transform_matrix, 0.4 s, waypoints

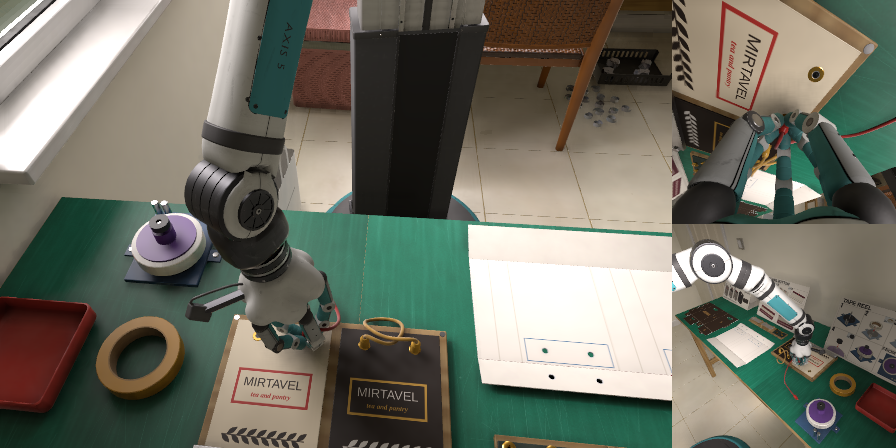R 621 -262 44, 7 20 -98, -79 61 7, 9, tips 0 -13 148, 12 -4 148, 7 10 149, -8 10 149, -13 -4 148. Base. Camera 929 -216 615, -66 1 -76, 5 100 -3
matrix: -0.606 -0.793 0.065 0.621 -0.771 0.606 0.199 -0.262 -0.197 0.070 -0.978 0.044; gripper: 0.009; thumb: 0.000 -0.013 0.148; index: 0.012 -0.004 0.148; middle: 0.007 0.010 0.149; ring: -0.008 0.010 0.149; little: -0.013 -0.004 0.148
base: 0.000 0.000 0.000

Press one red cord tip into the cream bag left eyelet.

matrix: -0.606 -0.792 0.065 0.621 -0.770 0.606 0.199 -0.261 -0.197 0.071 -0.978 0.043; gripper: 0.032; thumb: 0.000 0.017 0.125; index: -0.027 0.008 0.113; middle: -0.017 -0.023 0.112; ring: 0.017 -0.024 0.112; little: 0.025 0.008 0.113
